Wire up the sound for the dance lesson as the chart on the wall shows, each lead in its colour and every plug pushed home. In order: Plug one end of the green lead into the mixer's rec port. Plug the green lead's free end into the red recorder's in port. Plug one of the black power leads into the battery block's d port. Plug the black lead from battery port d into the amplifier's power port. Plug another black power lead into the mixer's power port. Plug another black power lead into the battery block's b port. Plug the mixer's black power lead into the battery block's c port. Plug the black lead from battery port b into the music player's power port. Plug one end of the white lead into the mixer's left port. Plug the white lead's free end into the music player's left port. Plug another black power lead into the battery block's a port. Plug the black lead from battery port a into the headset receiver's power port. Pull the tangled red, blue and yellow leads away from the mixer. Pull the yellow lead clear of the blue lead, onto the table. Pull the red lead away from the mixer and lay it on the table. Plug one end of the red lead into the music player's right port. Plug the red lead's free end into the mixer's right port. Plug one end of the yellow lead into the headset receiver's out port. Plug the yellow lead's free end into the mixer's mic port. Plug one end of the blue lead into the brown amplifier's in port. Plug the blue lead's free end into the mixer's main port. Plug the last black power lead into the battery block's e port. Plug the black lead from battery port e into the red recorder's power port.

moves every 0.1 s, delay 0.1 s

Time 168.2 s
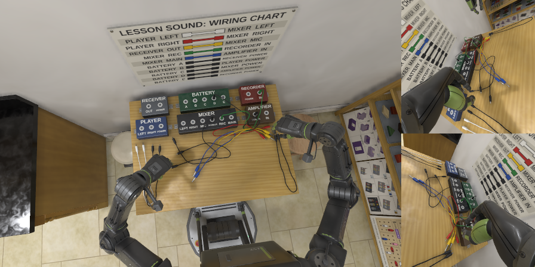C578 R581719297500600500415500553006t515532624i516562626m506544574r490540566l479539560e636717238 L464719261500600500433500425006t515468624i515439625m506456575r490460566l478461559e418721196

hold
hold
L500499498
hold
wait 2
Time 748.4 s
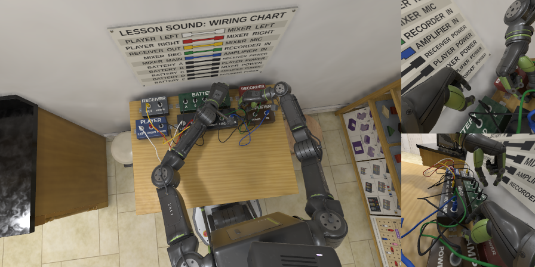C578 R555770341474591469407484532005t516533624i515562625m506544574r490540566l478539560e609723279 L527746356520588544463548420006t515468624i516438625m507457575r490460566l479461560e467711251

R501500503
hold
hold
R501499499t497496500
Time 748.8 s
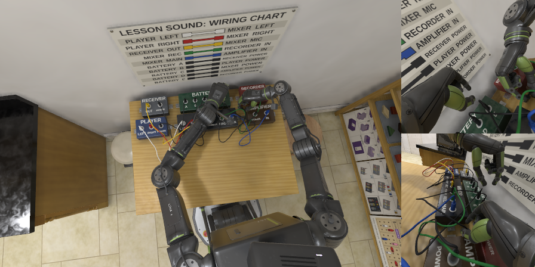C578 R555770342473591468407484532005t517533625i515562625m506544574r490540566l478539560e608722280 L527746356520588544463548420006t515468624i516438625m507457575r490460566l479461560e467711251

Rt496496500
Rt496495500
Rt495495500
Rt495494501
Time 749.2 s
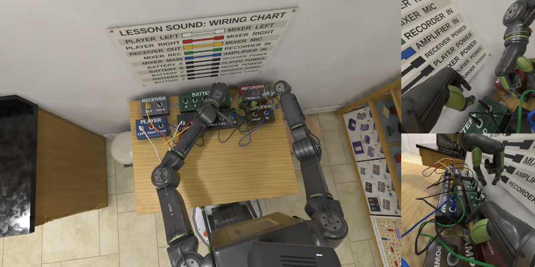C578 R555770342473591468407484532005t517533624i515562625m506544574r490540566l478539560e608722280 L527746356520588544463548420006t515468624i516438625m507457575r490460566l479461560e467711251

hold
Rt495494501
hold
Rt495494501
R502499500t494494501
R502499501t496501501i500497501
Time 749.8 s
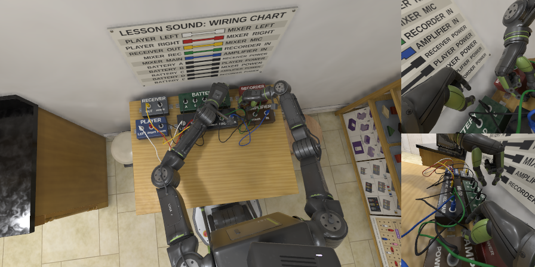C578 R555770342473591468407484532006t516532624i515562625m506544574r490540566l478539560e608722280 L527746356520588544463548420006t515468624i516438625m507457575r490460566l479461560e467711251

R502499501t498503500
Rt499504500i500495500
Rt500504500i501493500
Ri501493499
